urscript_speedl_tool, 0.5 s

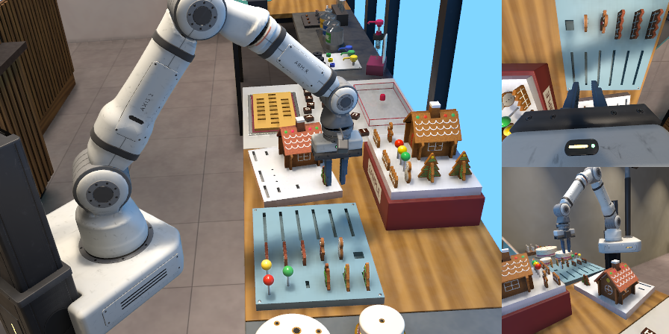R 163 730 1072, 0 100 0, -100 0 -9, 23. Base. Camera 874, -3 54 84, 100 6 0

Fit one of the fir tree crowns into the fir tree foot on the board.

speedl(in_tool([0.226, 0.018, 0.039, 0.00, -0.01, 0.09]), a=5)
rq_move(201)
set_base([0.000, 0.000, 0.000])
